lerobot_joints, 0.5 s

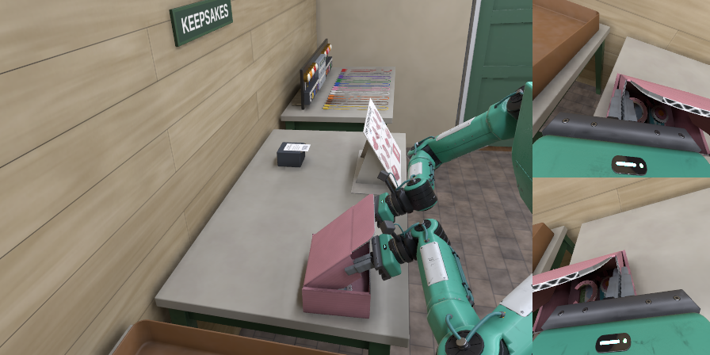R joints 42 35 -74 126 -9 -90 83, 553 -115 151, 87 -5 -49, -9 -99 -7, 2. L joints 61 36 -93 125 -2 -90 97, 559 101 153, 87 1 -49, 4 -100 6, 2. Torso joints 669. Base. Camera 561 943 861, 20 -86 -46, -98 -18 -8
{"right_j1.pos": 42.0, "right_j2.pos": 35.3, "right_j3.pos": -73.8, "right_j4.pos": 126.2, "right_j5.pos": -9.3, "right_j6.pos": -90.4, "right_j7.pos": 82.9, "right_grip.pos": 2, "left_j1.pos": 60.6, "left_j2.pos": 36.1, "left_j3.pos": -93.2, "left_j4.pos": 125.3, "left_j5.pos": -2.1, "left_j6.pos": -89.6, "left_j7.pos": 97.0, "left_grip.pos": 2, "t1.pos": 669.5, "forward.pos": 0.0, "left.pos": 0.0, "turn_left.pos": 0.0}

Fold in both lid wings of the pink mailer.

{"right_j1.pos": 36.5, "right_j2.pos": 35.9, "right_j3.pos": -81.1, "right_j4.pos": 122.7, "right_j5.pos": -32.0, "right_j6.pos": -85.4, "right_j7.pos": 90.5, "right_grip.pos": 0, "left_j1.pos": 54.9, "left_j2.pos": 34.7, "left_j3.pos": -100.7, "left_j4.pos": 121.6, "left_j5.pos": -24.9, "left_j6.pos": -90.6, "left_j7.pos": 104.0, "left_grip.pos": 0, "t1.pos": 670.9, "forward.pos": -0.1, "left.pos": 0.1, "turn_left.pos": 0.0}
